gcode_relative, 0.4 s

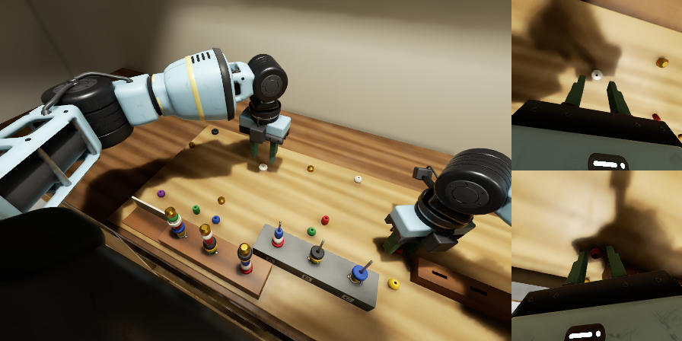R 502 -145 829, -1 -1 -100, 49 -87 0, 36. L 590 207 863, 0 0 -100, 0 -100 0, 40. Base. Camera 200 35 1266, 61 30 -74, 45 -90 0

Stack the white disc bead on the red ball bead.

T1 G91 G1 X0.2 Y-0.2 Z-5.1
